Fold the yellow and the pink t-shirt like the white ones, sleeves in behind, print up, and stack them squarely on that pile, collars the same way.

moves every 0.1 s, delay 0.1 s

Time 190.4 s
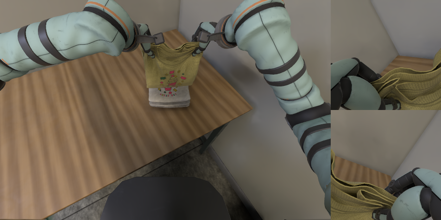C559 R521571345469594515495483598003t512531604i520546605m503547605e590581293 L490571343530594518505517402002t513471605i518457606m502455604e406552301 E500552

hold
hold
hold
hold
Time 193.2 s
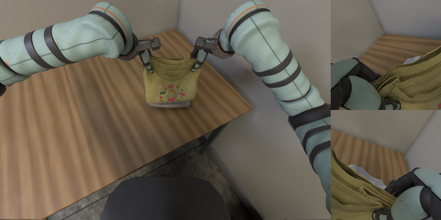C559 R522583340469595492496507600003t512530604i520545605m503546605e592582292 L489583339531595495504493400002t513471605i518457606m502455604e404555300 E500552

R499505512497500499500e492501503 L500505512497500500500
R499505512497500500500e492501503 L499506512497500500500
R500506512496500500500 L499506512497500500500
R500506512497500500500 L499505512497500500500
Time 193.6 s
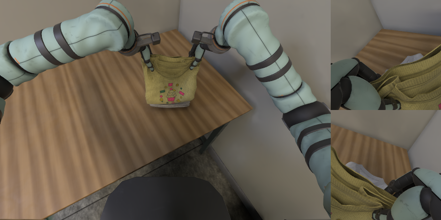C559 R521586346470594487496513599003t512530604i520545605m503546605e589582294 L489586345531594489504487401002t513471605i518457606m502455604e406557301 E500552

R499506513497500500500 L500506513497500500500
R499505514497500500500 L500506514497500500500
R500506515497501500500 L499506515497500499500
R500506515497501500500 L499506516497500499500
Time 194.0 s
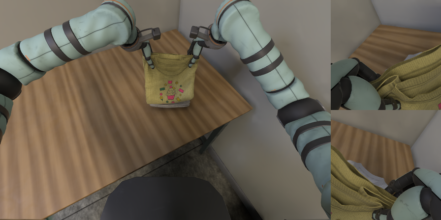C559 R521589352470594482496518598003t512530604i520545604m503546605e585582295 L489589351531594484503482402002t513471605i518457606m502455604e409558302 E500552

R499506515498500500500 L499506516497500500500
R500507516498500500500 L499506515497500500500
R499507515498500500500 L500507514498500500500
R500508514498500500500 L500508514498500500500
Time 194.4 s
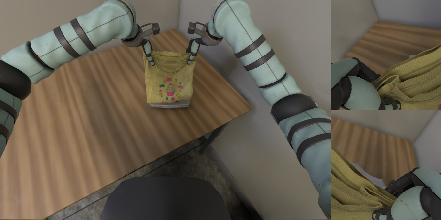C559 R521592359470593478496522597003t512530604i520545604m503546605e581581297 L488592357532593480503477403002t513471605i518457606m502455604e413560303 E500552

R500509513498500500500 L499509514498500500500
R499510513498500500500 L499510513498500500500
R499512514498500499500 L499512514498499500500
R499514514498500499500 L500514514498499500500
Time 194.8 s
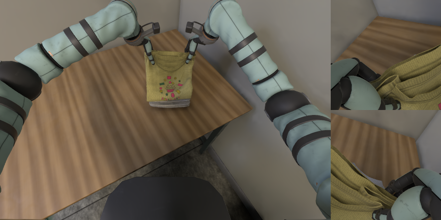C559 R521598366470592473496527596003t512530604i520545604m503546605e577580299 L488598365532592476503473404002t513471605i518457606m502455604e417562304 E500552

R500514514498501500500 L500514514498500500500
R500514513 L499513513
R500512511499500500500 L499512511499500500500
R500510509 L499511509
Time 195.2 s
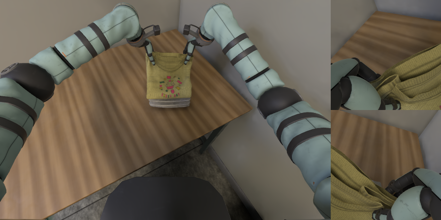C559 R521605372470591471497530595003t512530604i520545604m503546605e572579301 L488605371532591473503470405002t513471605i518457606m502455604e423564305 E500552

R500507506 L500507506499500500500
R500504503500500500500 L500504503
hold
R500498499 L500499499
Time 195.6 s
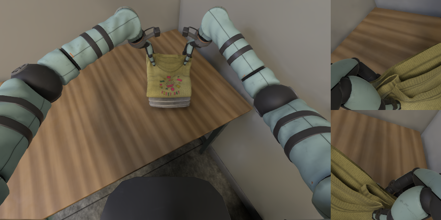C559 R520608375470590469496531595003t512530604i520545604m503546605e569578302 L488608374532590471503469405002t513471605i518457606m502455604e427565306 E500552

hold
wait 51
R500500500499500500500 L500499500
R500502501 L500501501499500500500
R500503503499500500500 L500504503
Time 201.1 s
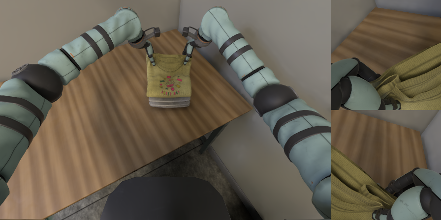C559 R520608376470590469496531595003t512530604i520545604m503546605e569577302 L488608374532590472503469405002t513471605i518457606m502455604e427565306 E500552

R500506504498501499500 L500506504498500500500
R500507504497501499500 L499507505497499500500
R501507504497500500500 L500508504
R501507503498500500500 L500507503498500500500
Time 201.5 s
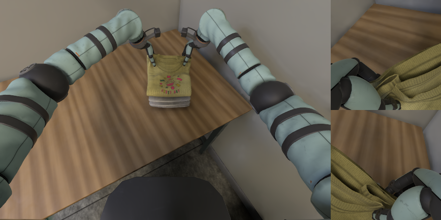C559 R520611378471589466497535594003t512530604i520545604m503546605e566575303 L488611377532589468504466406002t513471605i518457606m502455604e431565306 E500552

R500507501498500500500 L500507501497500500500
R500506500497500500500 L500506500497500500500
R500506499497500499500 L500505499497500500500
R500505499497500499500 L499505499497500500500
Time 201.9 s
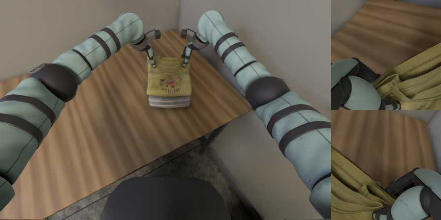C559 R520615379470588463497538592003t512530604i520545604m503546605e562573305 L488615378532588465504462407002t513471605i518457606m502455604e436566307 E500552

R500505499497501500500 L500505499497500500500
R500504498497501500500 L500504498497500500500
R500502497 L500502497498500500500
hold
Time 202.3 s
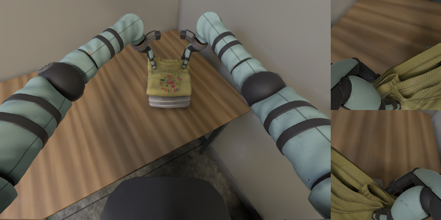C559 R520618380470586458498543590003t512530604i520545604m503546605e558570306 L488618378533586460503457410002t513471605i518457606m502455604e441565307 E500552

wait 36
L499500498
hold
hold
hold
hold
hold
hold
hold
hold
hold
hold
hold
hold
hold
hold
R501500498 L499498499501500500500
R500499499501499500500 L499497501502500500500
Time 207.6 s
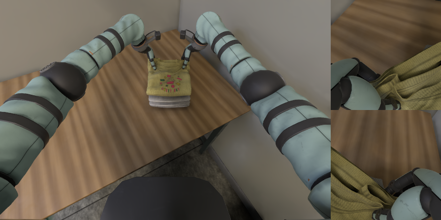C559 R520618380470586458498543590003t512530604i520545604m503546605e558570306 L488618378533586460503457410002t513471605i518457606m502456604e441565307 E500552

R500497501503499500500t504529486 L499496502503500500500
R500496501504499500500 L499495502504500500500
R501497501504500500500 L499496501504500501500
R501497500503500500500 L499496500
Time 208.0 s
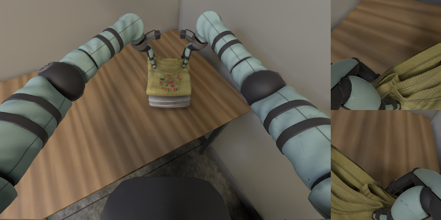C559 R520617381471587460497540591003t512530604i520545604m503546605e558570306 L488617380533587463503460408002t513471605i518457606m502456604e440565307 E500552

R500496500502500501500t503523491i497488495m501493497 L499496500502500500500t502476490i498514493m502505498
R500496500502500501500t502510497i498497499m500499499 L500497501502500499500t500488496i499503498m501500500
R500497500503500500500t501499500i499505501m500504500 L500497501502500500500t500500499i500491501m501495501
R500497500i498504500m500503500 L500497500503500500500t500498500i500495500m500497501
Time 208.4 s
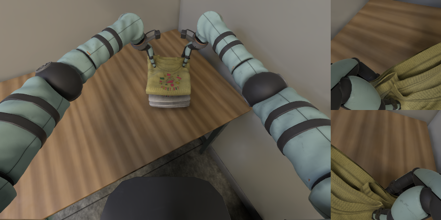C559 R520616382470588464496537593004t512530605i519546605m504547605e560571306 L487616381532588466504463407003t513471605i518456606m503455605e439565307 E500552

R500497500502500500500t501495500i498507500m500506500 L499497500503500500500t499504500i500492499m500493500
R500497500503500500500t500497500i499504500m500503500 L499497500502500500500t499502500i500496498m500497500
R500497499503500500500t500494499i499506500m500505500 L500496500502500500500t499507499i500492498m500494500
R500497499502500500500t500498500i500502500m500502500 L500496500503500500500t500503500i500498500m500498500
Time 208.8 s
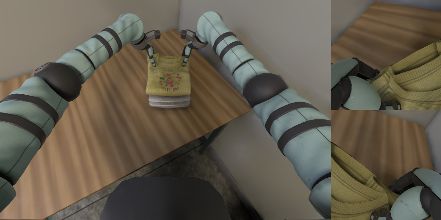C559 R520616383471590467496534594014t513526605i517553605m503552605e561572305 L487616382532590470504467406013t513473605i518448605m503448605e438565307 E500552

R500496500502500500500t500495500i501504500m500505500 L500497500503500500500t500506500i500496501m500494500
R500496500503500500500t500497500i501502500m500503500 L499497500502500500500t500503500m500496500
R500497500t500495500i500505500m500505500 L499497500502500500500t500505500i500496500m500494500
R500497500502500500500t500496500 L500497499502500500500
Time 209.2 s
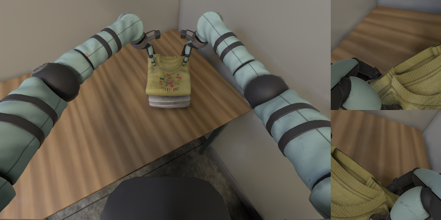C559 R520615384471591470496530595022t513522604i518557605m503557605e562572305 L487615383532591473504470405023t512478604i518443605m503443605e437565307 E500552

L500498499
Ri500501500 L500498499501500500500i500499500
L500498498
hold
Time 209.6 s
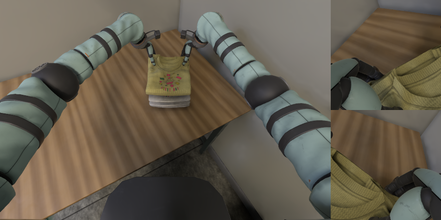C559 R520615384471591472496529596029t513518604i517561605m503560605e562573305 L487615383532591474504472404029t512481604i518440605m503439605e437565307 E500552

R500498498
Rt500498500i500502500m500503500 Lt500503500i500497500m500498500
R500498499501500501500 L500498499
Rt500498500i500502500 L500498499501500500500m500498500
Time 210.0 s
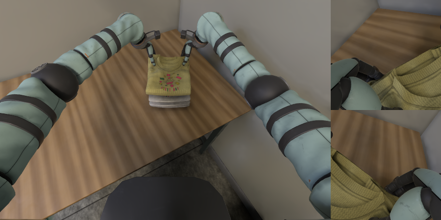C559 R520615384471591472496529596030t513518604i517561605m503561605e562572305 L487615383532591475504472404031t512482604i518439605m503439605e436566307 E500552

R500498500502500500500t500496500i500503500m500503500 L500498500502500500500t500503500i500497500m500497500
R500498501503500500500t500497500m500502500 L499498501502500500500
R500497502503500500500t500495500i500504500m500504500 L499497502503500500500t500504500i500496500m500496500
R500497503503500500500t500498500i500502500m500502500 L500497503503500500500i500498500m500498500
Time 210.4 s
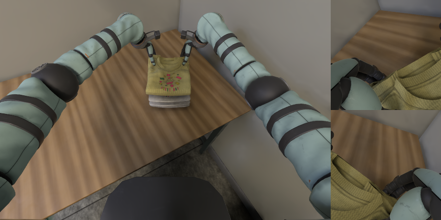C559 R520615386470592475496525597038t512514604i517565605m503565605e562573305 L487615385532592477504475403038t512486604i518435605m503435605e436566307 E500552

R500498503504500500500t500495500i500505500m500504500 L500498503504500500500t501505500i500496500m500496500
R500497503504500500500t500498500i500502500m500502500 L500498503504500500500t501502500i500498500m500498500
R500497503505500501500t500495500i500505500m500505500 L500497503504500500500t500505500i500495500m500495500
R500497502505500501500t500498500i500502500m500502500 L500496502505500500500t500502500i500498500m500498500
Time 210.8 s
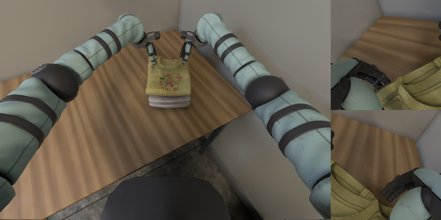C559 R520614388470593480496520598046t512510604i518569605m503568605e562573305 L487614387532593482504480402046t513490604i518432605m503431605e436566307 E500552

R500497502505500500500t500495500i500505500m500505500 L500497502505500500500t500505500i500495500m500495500
R500497502504500500500t500498500i500502500m500502500 L499497502504500500500t500502500i500498500m500498500
R500497501504500500500t500494500i500505500m500505500 L499497501504500500500t500506500i500495500m500495500
R500496500504501500500m500504500 L500496500504500500500
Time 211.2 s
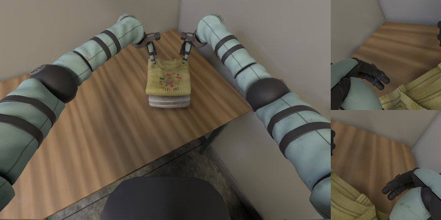C559 R520614390469594486496513599054t512506604i518573606m503573605e563574304 L487614389532594488503487401054t513494604i518427605m503427605e435566307 E500552

R500494499504501500500 L500495499504500500500
R500492499504500501500 L500493498503500500500
R500490498504500501500 L500490498503500500500
R500488498503500500500 L500488499504500500500
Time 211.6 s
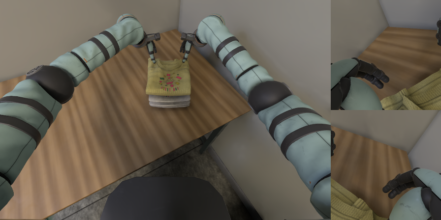C559 R520612391469595492496507600061t512502605i518576606m503576605e565576303 L487612389532595493503492400061t513498605i518424605m503424605e433567306 E500552

R500486498503500500500 L500486499504500500500
R500484499504500500500 L500485498503500500500
R501484498504500500500 L499484498503500500500
R501485497503500500500t501500500 L499484497504500501500t500499500i500501500
